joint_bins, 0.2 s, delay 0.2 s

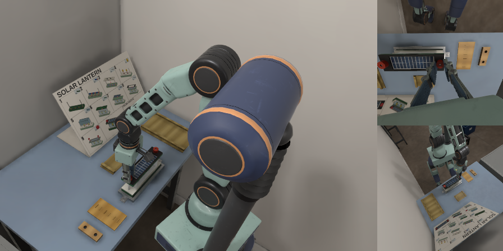R joints -9 10 6 138 -2 33 -11, 331 79 129, 0 0 -100, -45 89 0, 22. Torso joints 360. Base. Camera -154 472 1025, 41 -59 -70, -72 -68 15

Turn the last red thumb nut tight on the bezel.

116 128 115 128 132 128 212 1 128 128 128 128
